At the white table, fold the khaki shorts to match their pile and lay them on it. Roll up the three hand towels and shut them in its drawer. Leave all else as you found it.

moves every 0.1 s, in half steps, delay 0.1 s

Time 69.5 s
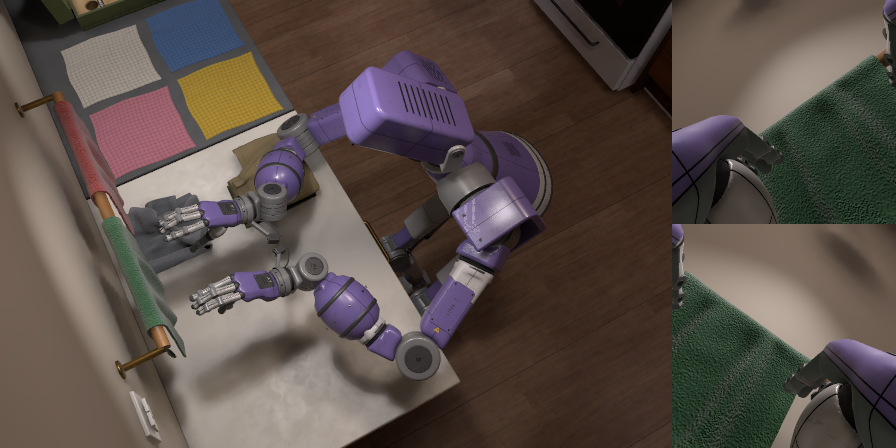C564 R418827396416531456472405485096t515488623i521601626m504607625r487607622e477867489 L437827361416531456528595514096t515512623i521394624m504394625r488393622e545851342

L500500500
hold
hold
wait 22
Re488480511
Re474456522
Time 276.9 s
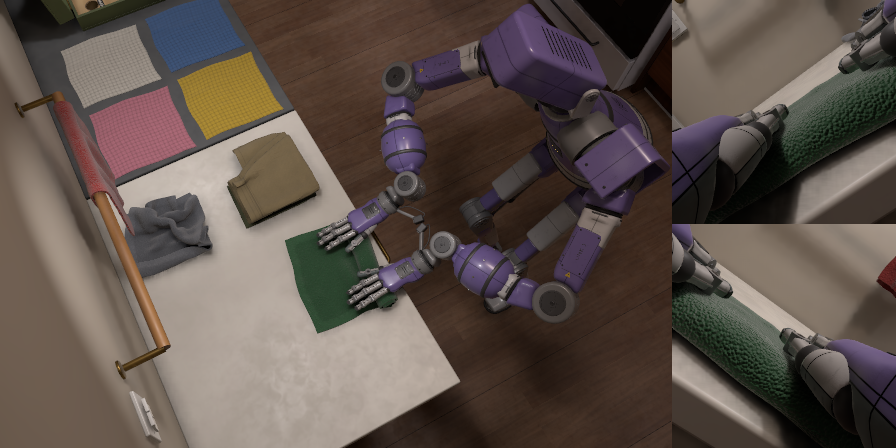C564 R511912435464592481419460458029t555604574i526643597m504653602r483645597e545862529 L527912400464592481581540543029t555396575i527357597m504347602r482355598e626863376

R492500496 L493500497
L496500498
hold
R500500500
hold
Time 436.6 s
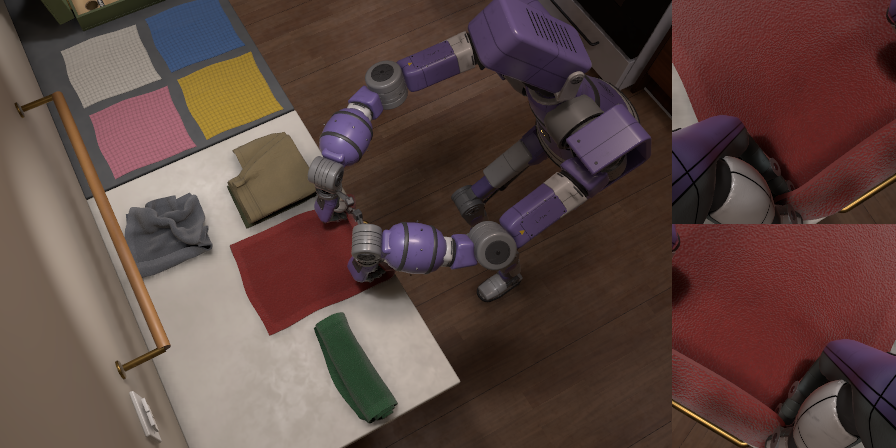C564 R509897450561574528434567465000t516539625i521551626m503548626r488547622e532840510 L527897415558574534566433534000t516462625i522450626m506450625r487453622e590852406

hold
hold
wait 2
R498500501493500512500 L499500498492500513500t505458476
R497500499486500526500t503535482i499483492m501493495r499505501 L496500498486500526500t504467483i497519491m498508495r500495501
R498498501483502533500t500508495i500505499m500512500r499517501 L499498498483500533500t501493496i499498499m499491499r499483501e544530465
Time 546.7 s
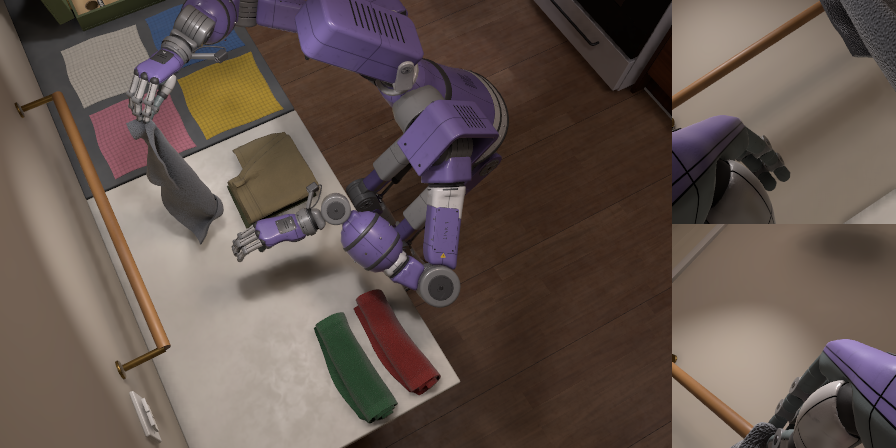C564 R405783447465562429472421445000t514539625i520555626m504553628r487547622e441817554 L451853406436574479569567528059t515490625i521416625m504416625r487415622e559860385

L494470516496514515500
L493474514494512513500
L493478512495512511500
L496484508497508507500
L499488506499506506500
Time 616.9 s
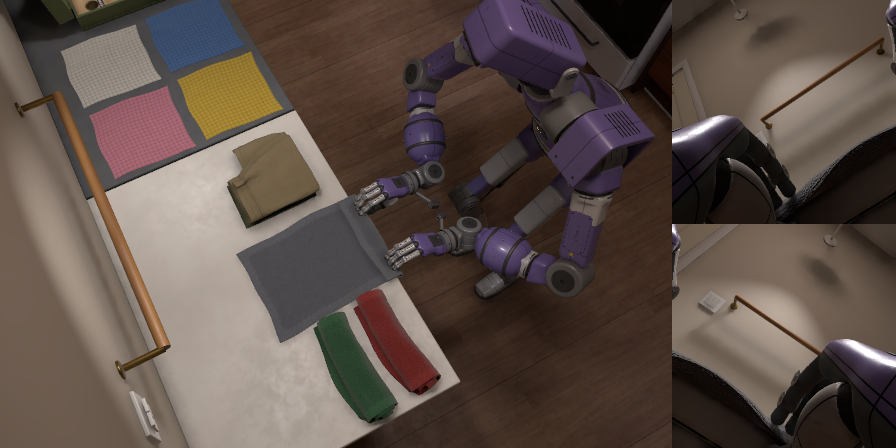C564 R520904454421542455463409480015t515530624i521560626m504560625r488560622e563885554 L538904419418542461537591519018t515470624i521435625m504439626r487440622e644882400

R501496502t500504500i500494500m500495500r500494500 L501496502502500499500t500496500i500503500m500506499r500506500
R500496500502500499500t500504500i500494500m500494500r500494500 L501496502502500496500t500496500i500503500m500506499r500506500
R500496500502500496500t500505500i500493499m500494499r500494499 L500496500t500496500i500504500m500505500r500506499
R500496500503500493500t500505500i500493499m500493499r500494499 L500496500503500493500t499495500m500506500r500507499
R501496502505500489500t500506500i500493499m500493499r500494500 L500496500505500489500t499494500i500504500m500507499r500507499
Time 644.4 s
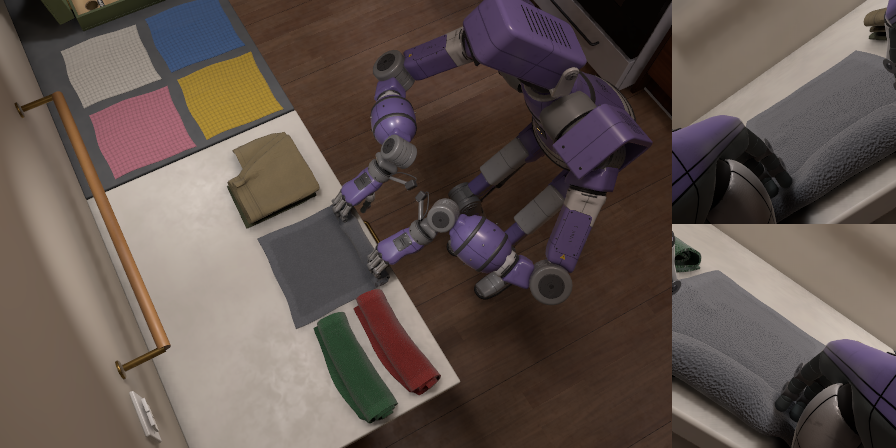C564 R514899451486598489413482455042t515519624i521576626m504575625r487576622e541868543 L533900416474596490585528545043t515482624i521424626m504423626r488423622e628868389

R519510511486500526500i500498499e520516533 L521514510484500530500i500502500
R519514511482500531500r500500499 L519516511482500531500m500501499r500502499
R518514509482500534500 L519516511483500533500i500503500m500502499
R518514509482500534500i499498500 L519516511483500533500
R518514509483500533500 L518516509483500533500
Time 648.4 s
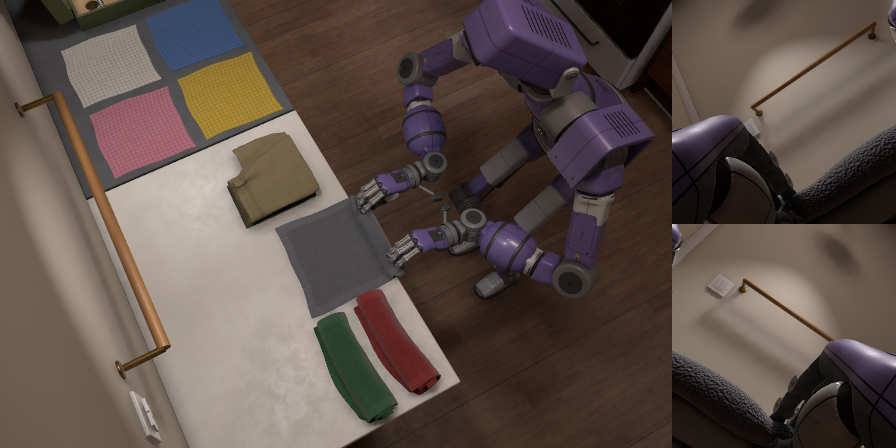C564 R520900455427553458453415476006t516533625i526554626m504553626r487549622e559882555 L538900420423552463547585524006t516465625i521444626m505444626r487449622e647881399

hold
Ri492485493
hold
R496502498502500496500t502532487i492484493m502488494e492494498 L500502500502500496500t502469486
R496498498504500492500 L499500498506500491500m500511495
R493496497508500487500 L496498498509500484500
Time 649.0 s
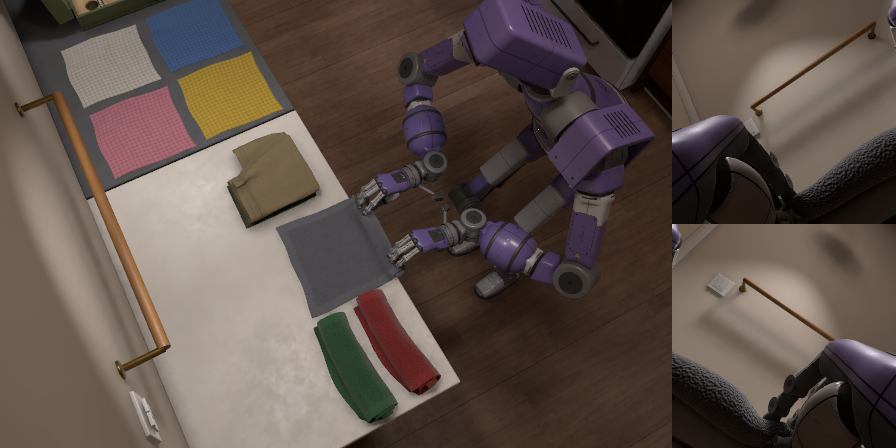C564 R520900455427555459451417475005t517533625i529552625m504553626r487548622e557881555 L539900420424554464548584525005t516465625i521445625m505445626r487449622e647881399

R495494496509500482500 L495496496511500481500
R492492496510500479500 L494492494512498478500i499517493e487486485
R492490496512500475500 L492492496513498477500e482484483
R492490496512500475500 L493492497515500476500t502468486
R492490496512500475500 L493492497514500474500r501503499
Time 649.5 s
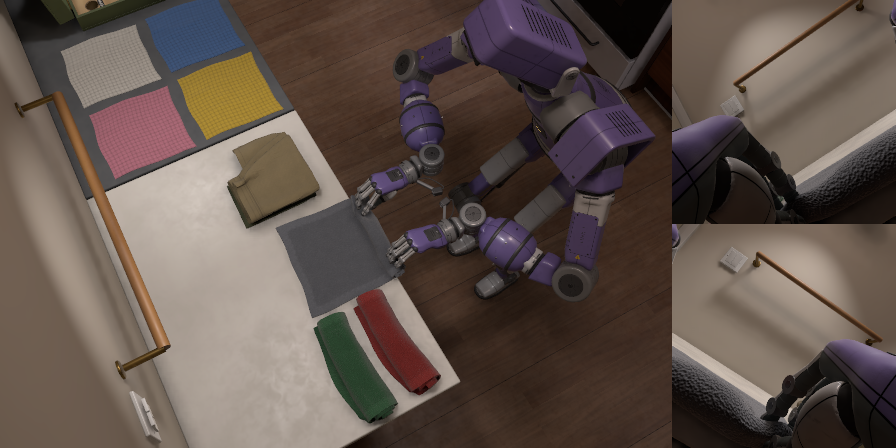C564 R519898454439571464437430468004t517532625i529552625m505552626r487548622e554878555 L537898419436570470562571533004t517466625i524448625m504446626r487450621e644877395

R492492496515500476500 L492492496514500474500
R492492496515498476500 L491492497514500474500
R491492494512498475500e471480486 L492494496515500476500
R491494497512500475500e472478483 L492494496513500477500
R492494496514500474500 L492494496512500475500
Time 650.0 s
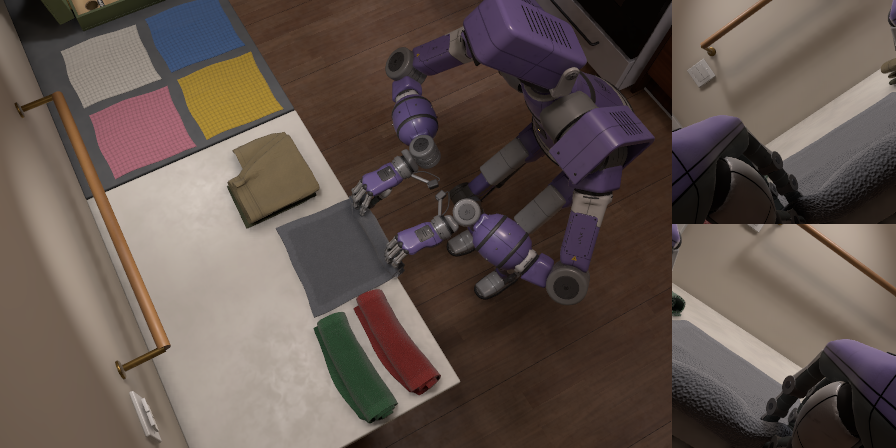C564 R517897453459588475422452460004t517532625i528551625m505552626r487548622e547874551 L536897418456588481578548541004t517466625i525448625m504446625r488452621e637874392

R492494496514500474500t502533486 L489494495514500474500
R492496496514500474500 L489496495514500474500e466478489
R491496497512500475500 L492496496515500476500e464478490
R489496495513500477500 L492496496515500476500e467482493
R491496494515500476500 L489496495514500474500e464482497
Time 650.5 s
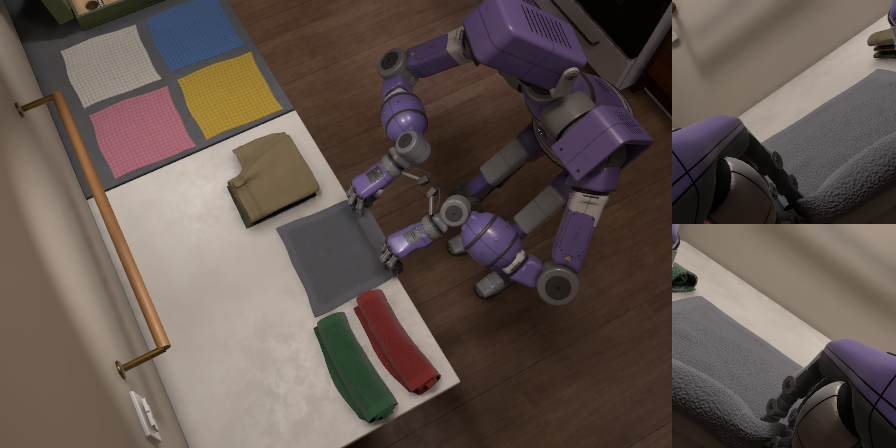C564 R516896453481597486414477455004t517532625i528551625m505551626r487547622e542870545 L535896418478597492586523545004t517466625i525448625m504447625r488452621e628869390

R491496494514500474500 L489496495512500475500
R489498495514500474500m500489495 L491498497512500475500
R489498495512500475500 L491498494512500475500
R489498495512500475500 L489498495515500476500
R489498495514500474500t502534486 L489498495515500476500
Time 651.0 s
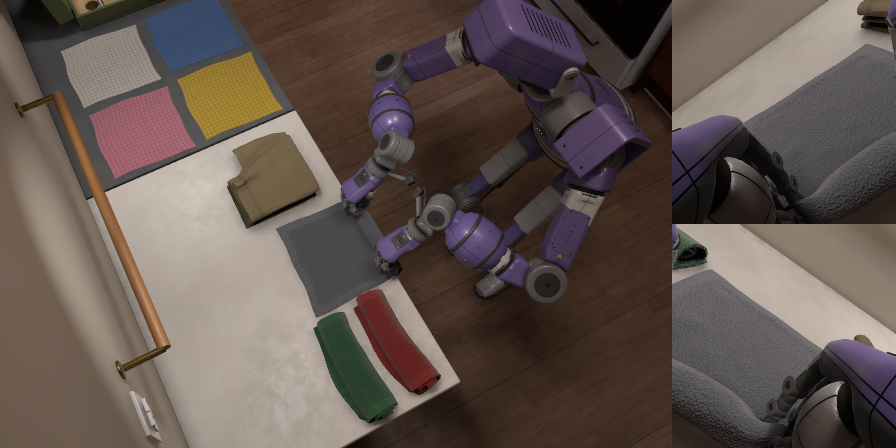C564 R515896452502600497411500454004t517532625i528551625m505551626r487547621e538865538 L533895417499600503589500546003t517466625i525449625m504447625r488452620e619864390

R489498495515500476500 L489500495512500475500
R491500494512500475500 L490500492512500475500
R489500495512500475500 L488500493514500474500
R487502494515500473500i492486494 L488502493515500473500
R488502493515500473500 L488504493514500471500
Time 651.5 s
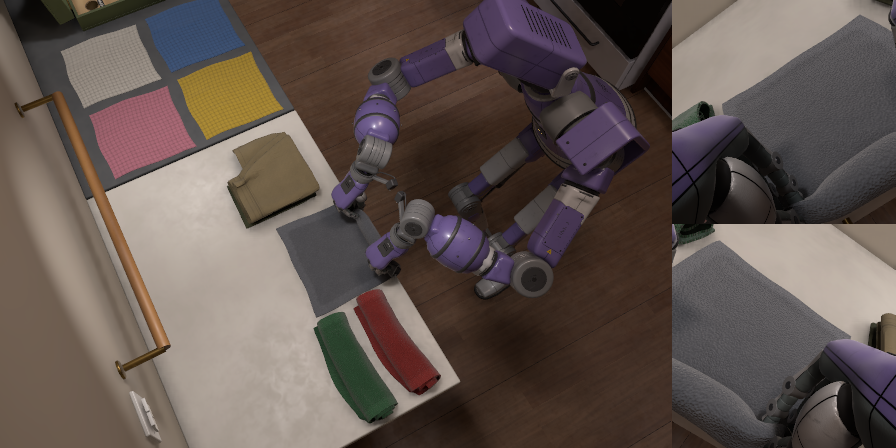C564 R513895451526596509415527456004t516531626i528551625m505550626r488547621e536861528 L531895416523596516585473545003t517466625i525449625m504447625r488452620e609860393

R488502493514500471500 L488502493514500471500
R487502494514500471500i492486494m500489495 L488502493514500474500
R487502494514500474500 L488502493514500474500
R488502493513500477500 L488504493512500475500
R487502492512500478500 L486502493512500478500m500508496
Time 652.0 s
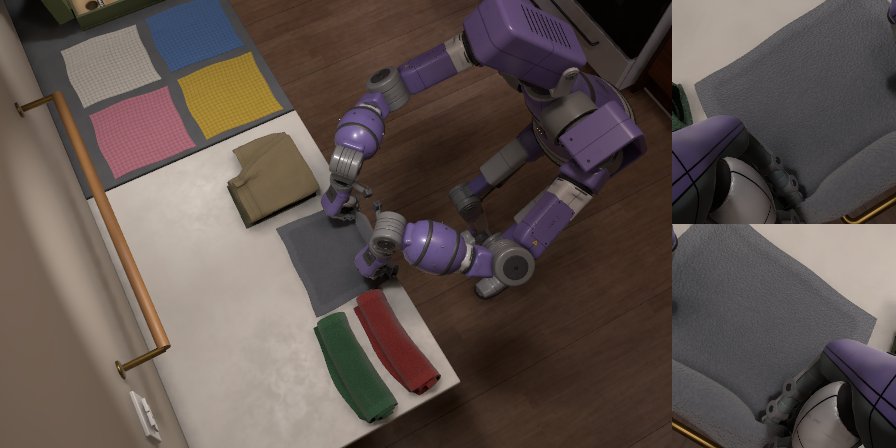C564 R510896449549584521425553461004t516531626i528550625m506550626r488547621e534854516 L529895415546584528575446539003t517466625i525449625m504448625r488452620e597854399

R486504493511500481500e497462456 L486502493509500482500
R484504491509500484500e497458459 L483502492507500486500
R481502489507500488500i492486494e502460456 L481504489506500487500t502467486
R479504490504500492500e506466455 L481504489503500491500
R479504490504500495500t502535485 L482504491503500493500
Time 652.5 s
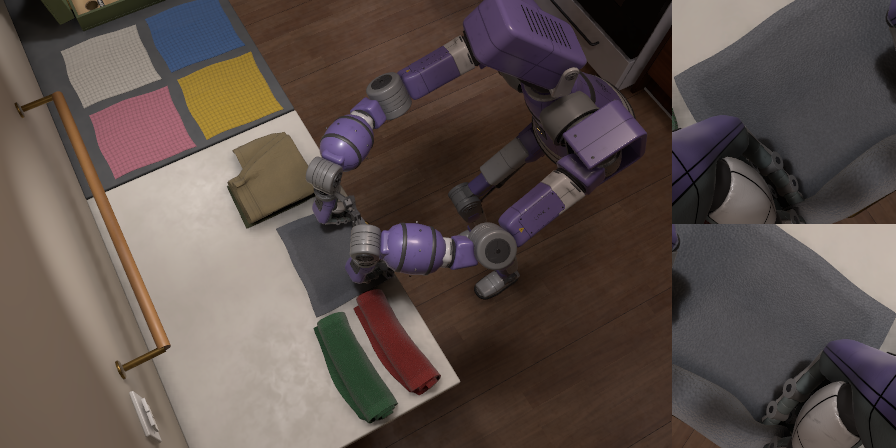C564 R507896447562574528435568466003t516531626i528550625m506550626r488547621e535844503 L525896412558574534565432534002t517466625i525449625m503449624r488453620e586847407

R486502493502500496500t502536485i492485493m499489495 L486502493
R489502495 L490502492
Ri494483492 L494502494500498500500
R497500499i500480491
L500500500500500500500
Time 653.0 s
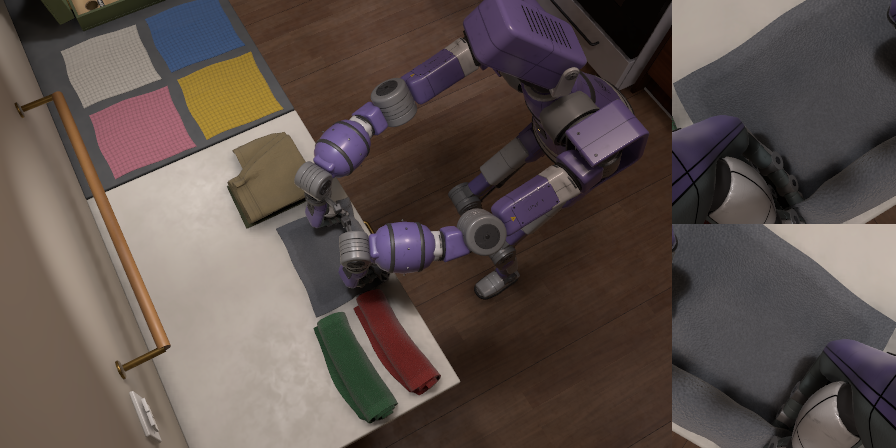C564 R504896446563572529436569467005t517531626i520553626m508549626r488547621e537840497 L522896411560572536564431534002t517466625i525449625m503449624r488453620e583843411

R500500500
L500500500
hold
R500500500499500503500t500534486i496482492r500501500 L500498500498500504500t501468486i495513494m501507497
R501496502493500514500t499521493i497494497m496500498r499509501 L500496500493500514500t500482493i496504498m501497500r499492501
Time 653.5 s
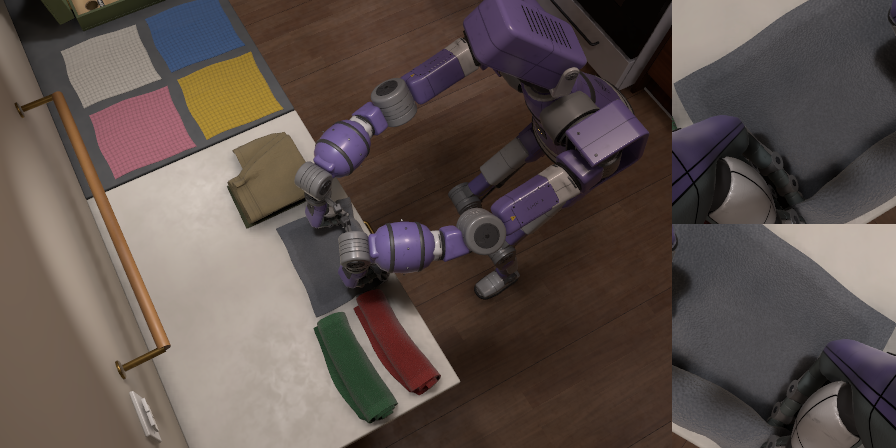C564 R503896446563572529436569467005t518531626i523552626m508549626r488547621e536841498 L522896411560572535564431534002t517466625i525449625m503449624r488453620e583844410

R504492502487500523500t497500498i499514501m497515500r499521502 L503492501487500523500t499503498i498488500m501486500r499479502
R501490502484500530500t497487499i499521499m497523499r500523501 L503492501484500530500t499516499i499479500m501481500r499475502
R497492499484500530500t497484499i499520499m498518499r501515499 L499494498484500530500t499519500i499478500m500483500r501483500
R495496496482500531500t498485500i499514498m499514499r501509499 L496496498485500532500m500488501r501490499e543522464
R495496496482500531500t500495499i499505499m500506499r500506499 L494496499483500533500t500505500i500495500
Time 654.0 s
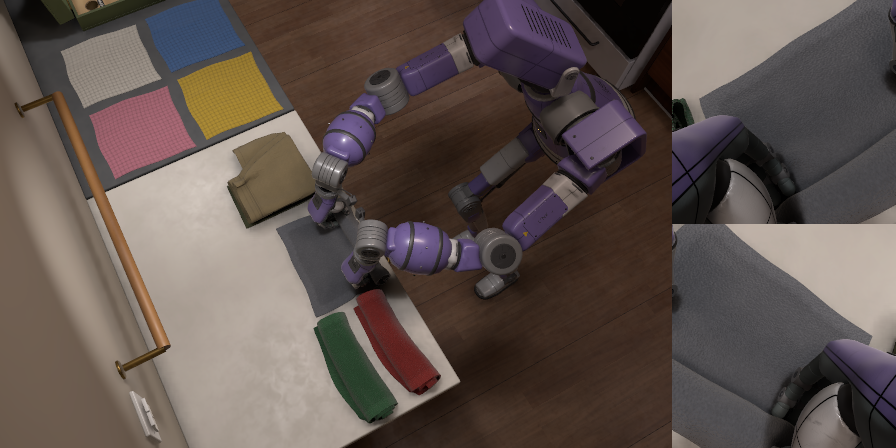C564 R502895446544588519422547460038t515520624i522574626m504572626r487571622e532850516 L521895410540588525578453541038t515480624i521426625m504428625r487428622e596852399

R496496498482500531500t500499500i500500499 L496496498482500531500
R495494496484500530500t500501500i500498500 L495494496484500530500t500499500i500502500
R492496496486500526500 L492496496487500528500i500501500
R491498494487500523500t500501500 L489498495490500524500
R489500495488500522500 L489500495488500522500
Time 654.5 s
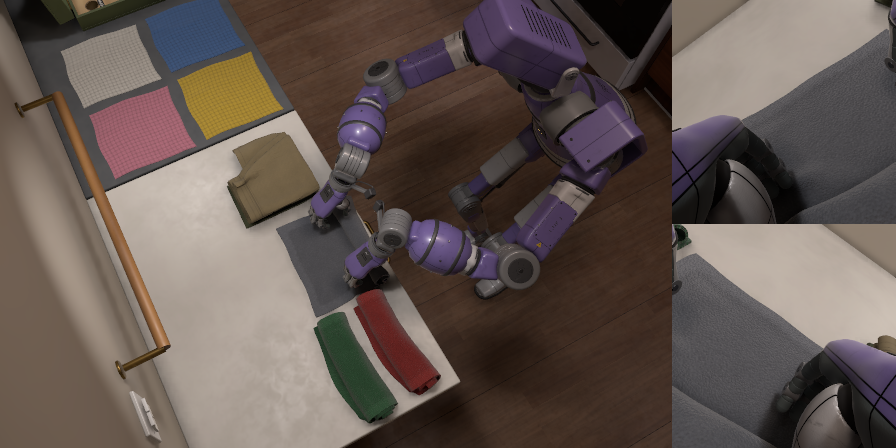C564 R500894444518598505413518455043t515517624i521575625m504576625r487576622e533855526 L518894409514598511587483546043t515482624i521425625m504425626r488424621e605857394

R489500495488500522500 L489500495488500522500
R489500495488500522500e502506521 L489500495490500521500
R489500495489500519500 L489498495489500519500
R489498495489500519500 L489500495487500521500
R491498494489500519500 L491500494489500519500
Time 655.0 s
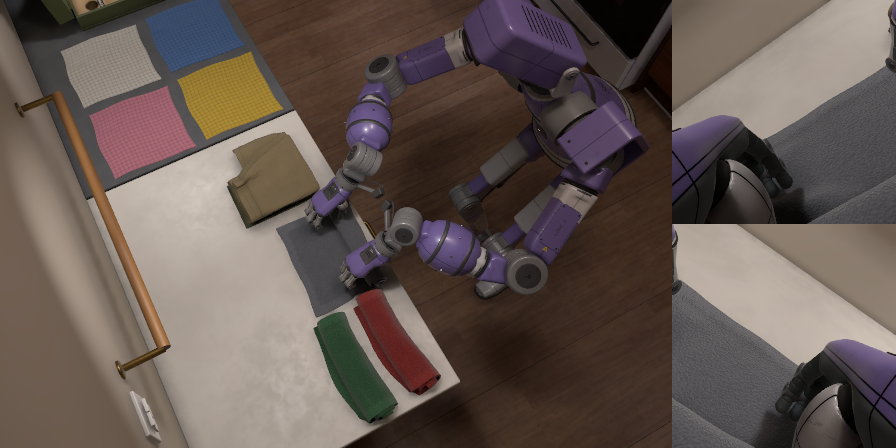C564 R496894442498600495411496454042t515518624i521575625m504576625r487576622e534858531 L515894407494600500588505547043t515482624i521425625m504425626r488424621e610861393

R495498496493500514500 L495500496494500513500
hold
hold
Lt500499500
hold
hold
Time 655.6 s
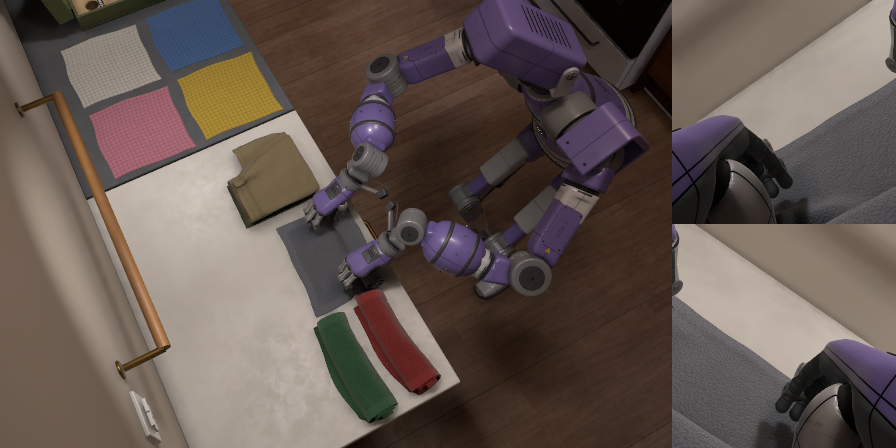C564 R495894441489599491412486454042t515518624i521575625m504576625r487576622e534859532 L513894406486599497588514546042t515482624i521425625m504425626r488424621e612862393

L502502499
Lt499499500
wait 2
R500494500 L500494500498500501500
R501486502498500501500 L503486501
R501482502498500504500 L503482501498500504500
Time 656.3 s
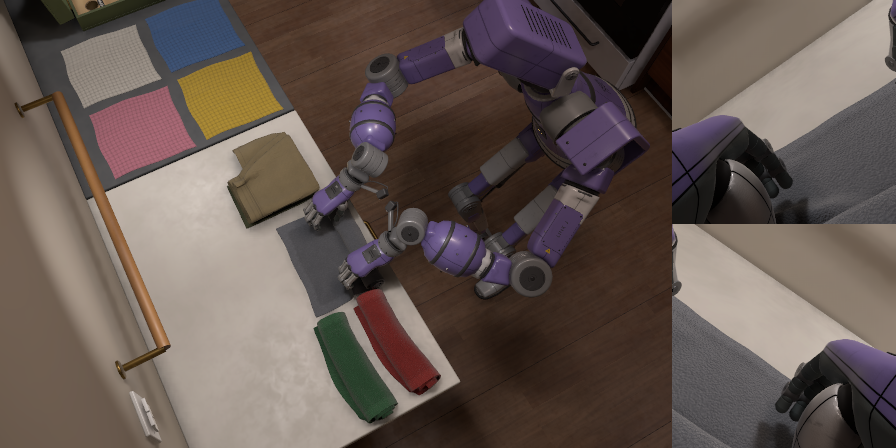C564 R495892441489599490412486454042t515518624i521575625m504576625r487576622e534859532 L514893406486599496588514546041t515481624i521425625m504425626r488424621e612862392

R502484503 L503482501t500501500
R502484503499500503500 L503484501499500503500
R501484502499500503500 L501484502499500503500
L501490502498500501500
hold
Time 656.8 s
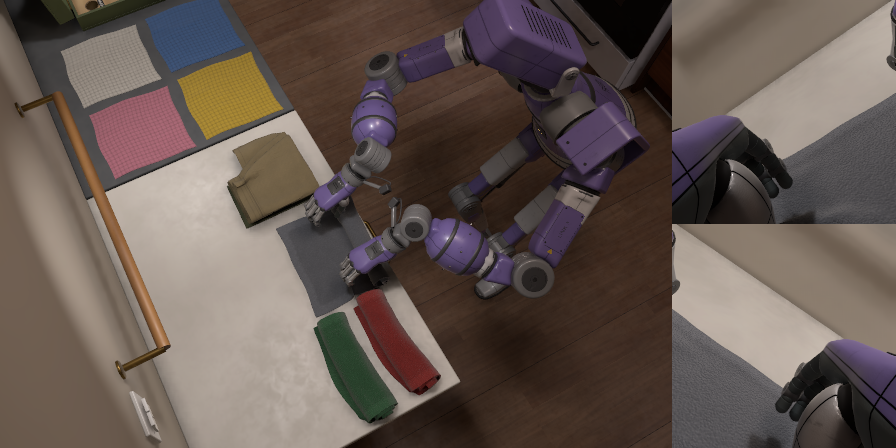C564 R495888442487599489413483455042t515518624i521575625m504576625r487576622e534858533 L514888406483598495587517546042t514482624i521425625m504425626r488424621e613861392

R500500500
hold
hold
hold
hold
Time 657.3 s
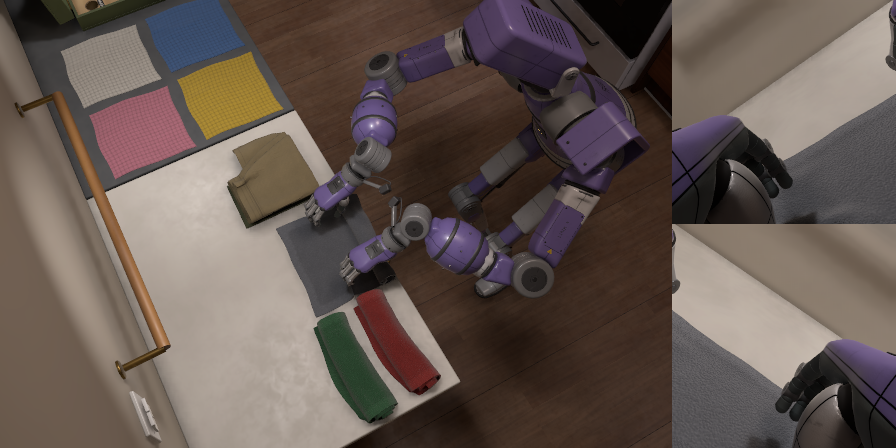C564 R495888442487599489413483454042t515518624i521575625m504576625r487576622e534858533 L514888406483598495587517546042t514482624i521425625m504425626r488424621e612861392

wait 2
B505501500
B517502500
L497502499 B532504500
B543506501
B543506501
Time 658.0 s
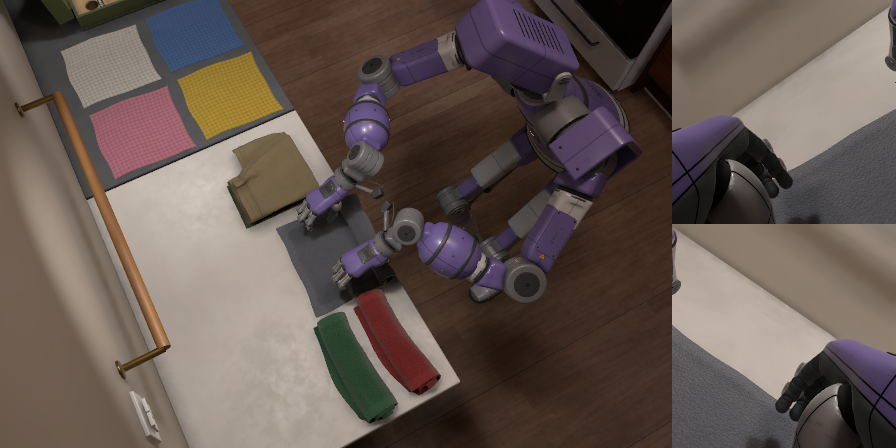C564 R484889433487599489413483454042t515518624i521575625m504576625r487576622e524858526 L502888398483598495587517546042t514482624i521425625m504425626r488424621e603861385

B532505500
B515502500
R509494506498500501500
R505496504
hold
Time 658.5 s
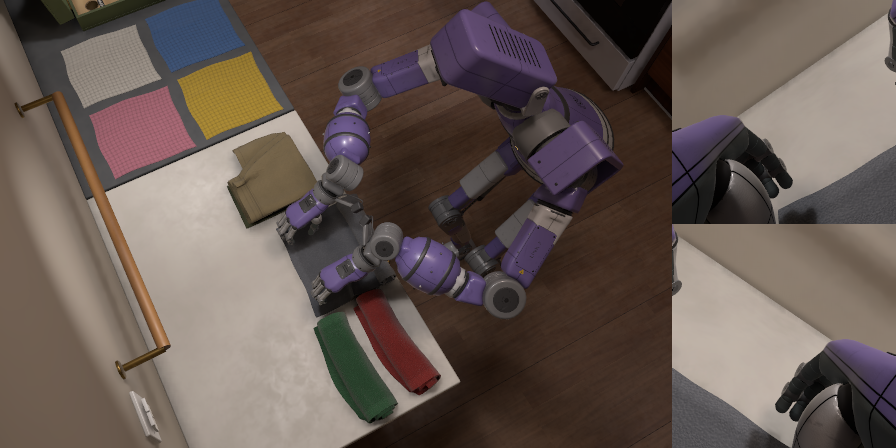C564 R479888430487598489413483454042t515518624i521575625m504576625r487576622e517858521 L498888395483598495587517546042t514482624i521425625m504425626r488424621e596861380

hold
hold
hold
R494500499501500497500t500501500i500499500m500499500r500499500 L493500497501500497500t501499500i500501500m500501500r500501500
R486504497504502495500t500504500m499500500 L485504496504502495500
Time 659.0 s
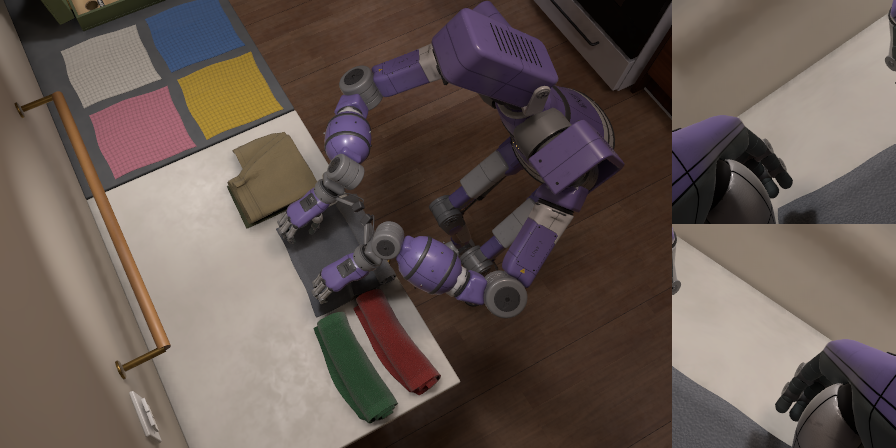C564 R479888430487599489413484454042t515518624i521575625m504576625r487576622e517858521 L497888394484599495587517546042t515482624i521425625m504425626r488424621e595861380

R478508496504502492500t501512499i500494500m500498500 L476506492504502492500
R475510495505502489500t500503500i500499500m500500501 L473510492505502489500t500499500
R473510496505502489500t500497500i500501500m500499500 L471512493505502489500
R473514496504502492500 L470516491506504491500
R479518495504502492500m500499500 L476518492504504492500
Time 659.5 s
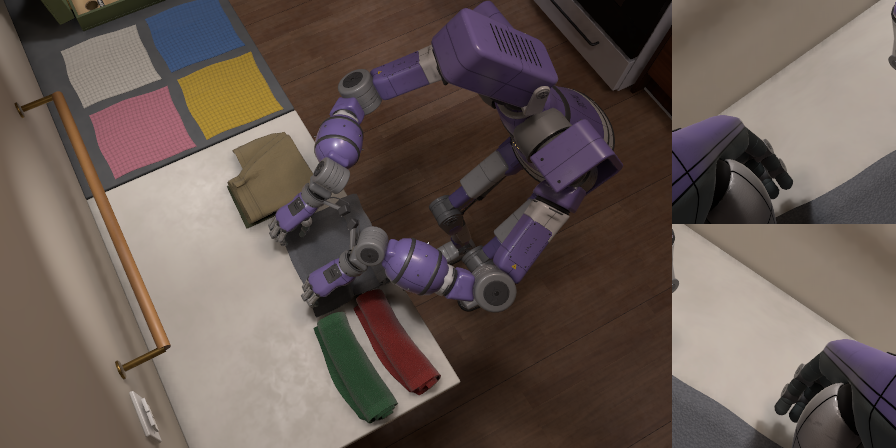C564 R472892429495600494411493456038t515521624i521574625m504575625r487575622e516856515 L490892393493600500589506544040t515481624i521425625m504425626r488425621e588858383

R485520496503504493500 L481520493503502493500
R489522498503504493500 L486524493501502494500
R493526497 L487526494502504496500
R493526497502502496500 L489526495
R497524499 L493524497502502499500
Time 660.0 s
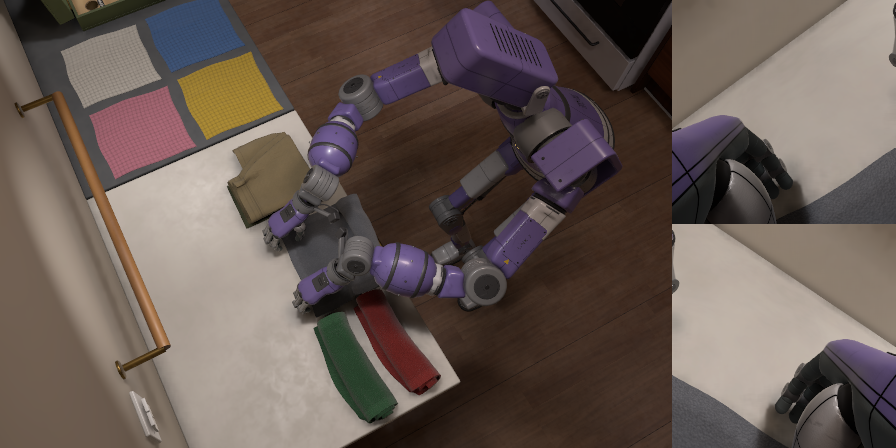C564 R469898428501600497409500458040t515519624i521574625m504574625r487575622e517856511 L486898391498600503591501542040t515481624i521425625m504425626r488425621e584858387

R499518498500502500500 L497518499
R500514500500502500500 L498512501502502499500
L500506500
hold
hold
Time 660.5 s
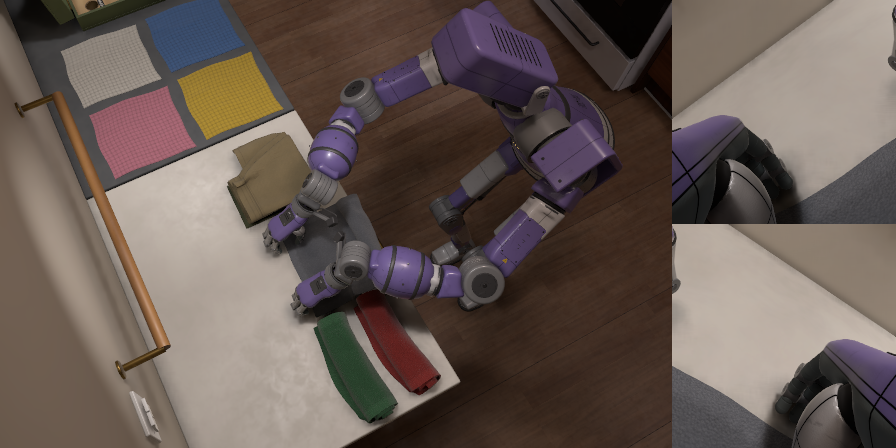C564 R470901428502600497409500459039t515520624i521574625m504574625r487575622e518857511 L486901391498600504591500541040t515481624i521425625m504425626r488425621e584858387

L500502500
hold
R501502502 L502504499
Rt500499501
hold
L500502500t499501500
hold
Rt500503500i500498500m500497500r500497500 Lt499498500i500503500m500503500r500502500
R497502499t500506500i500496500m500495500r500495500 L499502498t500496500i500505500m500505500r500505500
R494502499i500496500m500495500r500495500 L496502498m500505500
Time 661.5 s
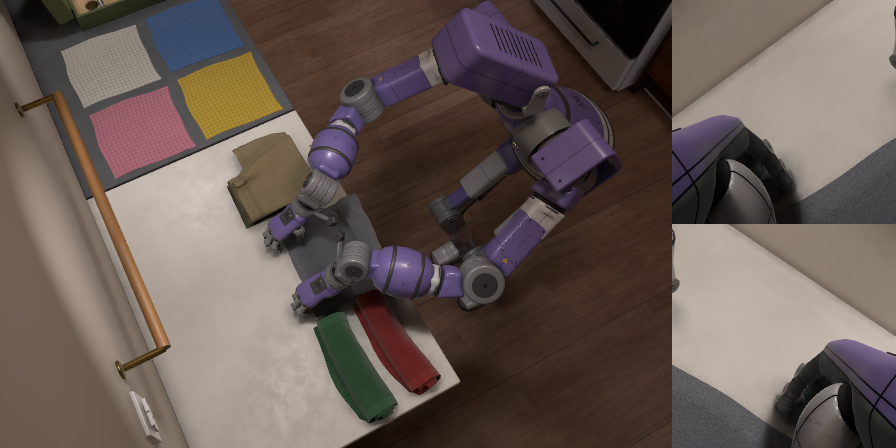C564 R470901428502600497409500459037t515521625i521573625m504573625r487574622e518857511 L486901391499600504591500541038t515480624i521427625m504427626r488426621e584859387

R493502497t500506499i500496500m500495500r500495500 L493502497t500496500i500505500m500506500r500504500
R492502496t500506499i500496500m500495500r500495500 L493502497t500496500i500505500m500506500r500504500
R492502496i500496500m500495500r500495500 L493502497t500496500i500505500m500506500r500504500
R493502497t500504500i500496500m500495500r500495500 L493502497498500501500t500495500i500505500m500506500r500504500
Rt500504500i500496500m500495500r500495500 L494502499t500495500i500505500m500506500r500504500
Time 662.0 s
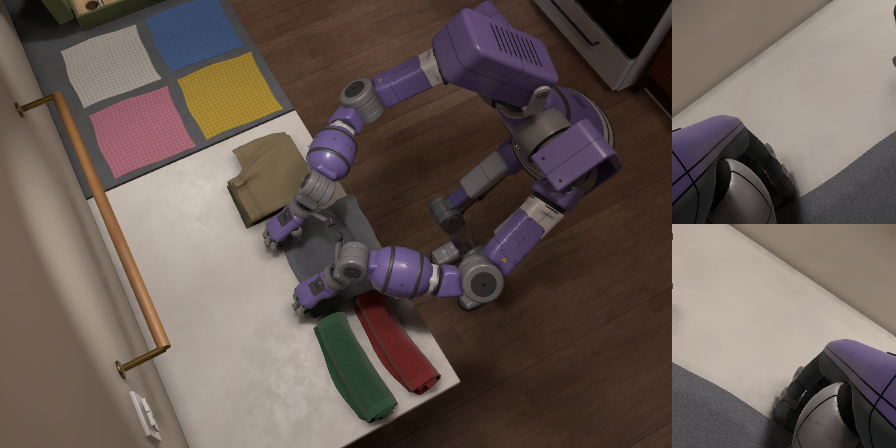C564 R468901428502600497409500459023t515527624i521566625m504565625r487565622e518857510 L485901390499600504591500541025t515476625i521435625m504436626r488433621e582858388

Ri500496500m500495500r500495500 L496504501t500495500i500505500m500506500r500504500
R499504498t499505500i500496500m500495500r500495500 L497504499t500494500i500505500m500506500r500504500
R499506498t499505500i500496500m500495500r500495500 Lt500494500i500505500m500506500r500504500
Rt500505500i500496500m500495500r500495500 L499506498t500493500i500505500m500506500r500504500
Rt500506500i500496500m500495500r500495500 Lt500493499i500505500m500506499r500504500
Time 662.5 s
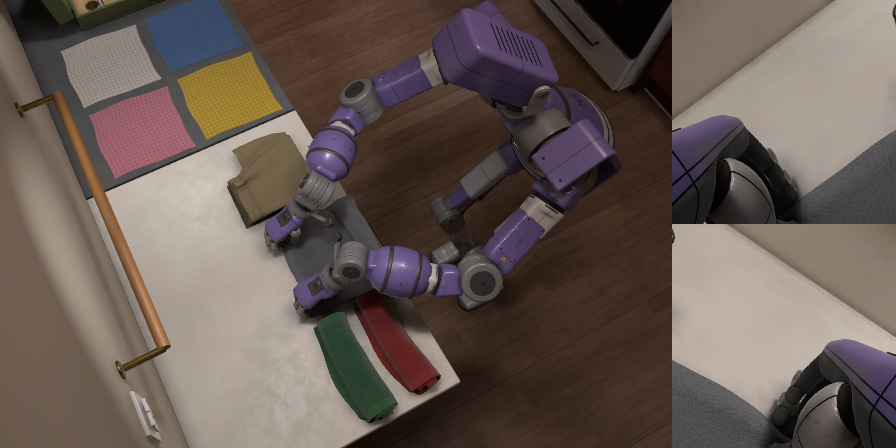C564 R468901427502600497409500459011t515532625i521560625m504556626r487557622e518857509 L485901390498600503591500541010t515470625i521443626m504446626r488440621e582858388

Rt500507500i500495500m500495500r500495500 Lt500492499i500506500m500507499r500504500
R497508499t500507499i500495500m500494500r500495500 Lt500498499i500506499m500507499r500505500
Ri500495500m500494500r500495500 Li500507499r500505500
Rt500503499i500494500m500494499r500495500 Lt500491498m500503498r500506500
R500508500i500493499 Lt502475491i499513494m501506495r500507500
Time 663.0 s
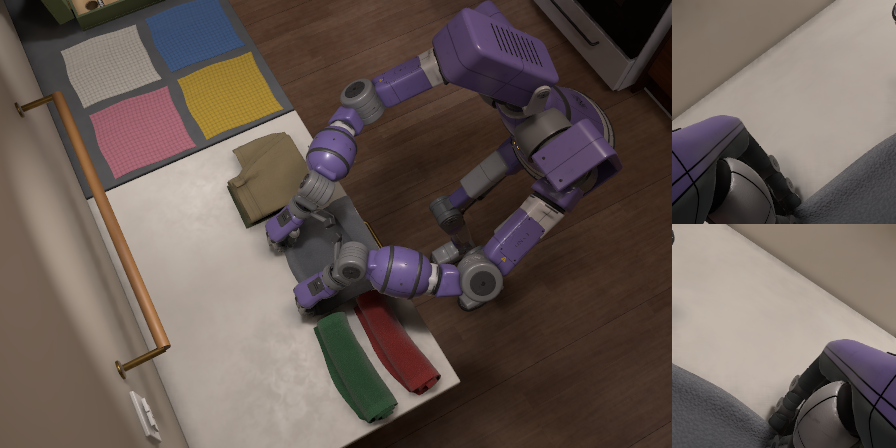C564 R468901427501600497409500459004t515534625i521555626m504550627r487550622e518857509 L484901390498600503591500541003t515468625i521449626m504451626r488447622e582858388

Ri500492498 Lt504461482i498520489m501510493
R501508502t501514496i499493497m500495497 Lt506458477i497523487m501513492
Rt503529489i498485493m501491495 Lt505460478m500513493
Rt505542479i497477488m502487492
Rt506544476i498475487m502485492 L499506498i497525487
